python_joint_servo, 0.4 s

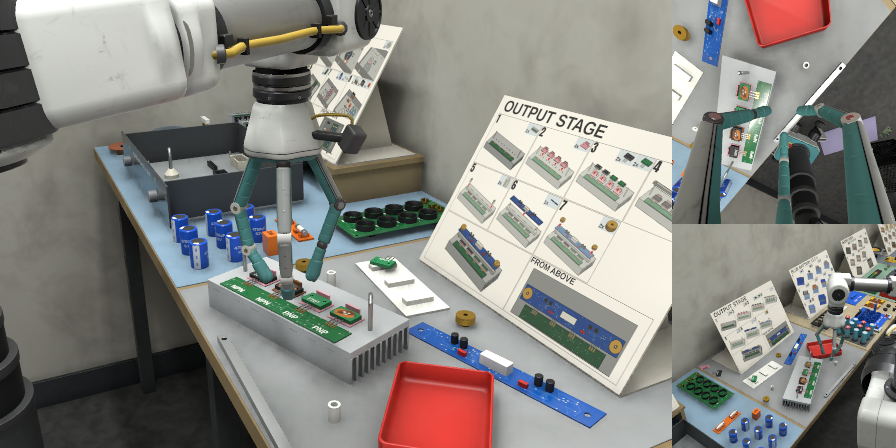R joints 72 108 -58 127 -80 92 26, 304 -419 913, 0 0 -100, -100 8 0, 45, tips 0 -29 201, 25 14 200, -25 15 200. Torso joints 249. Base. Camera -59 -1003 1246, 55 75 -36, 80 -59 0
arm.servo_j([1.262, 1.876, -1.012, 2.218, -1.393, 1.599, 0.456])
arm.gripper.move(0.045)
arm.move_thumb(0.000, -0.029, 0.201)
arm.move_index(0.025, 0.014, 0.200)
arm.move_middle(-0.025, 0.015, 0.200)
torso.move(0.249)
base.move(0.000, 0.000, 0.000)

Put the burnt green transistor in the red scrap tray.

arm.gripper.move(0.175)
arm.move_thumb(0.000, -0.096, 0.200)
arm.move_index(0.084, 0.049, 0.200)
arm.move_middle(-0.084, 0.048, 0.200)
